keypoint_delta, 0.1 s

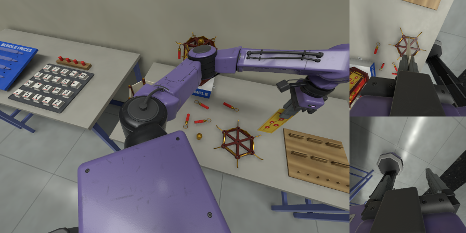R 412 359 -360, 0 100 0, 36 0 -93, 94. L 396 432 290, 0 100 0, -26 0 -97, 7. Base. Head 69 57. Camera 712, 0 84 54, 100 0 0

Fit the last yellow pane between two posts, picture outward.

R500500500 L500500500502500506499500493 B501500569
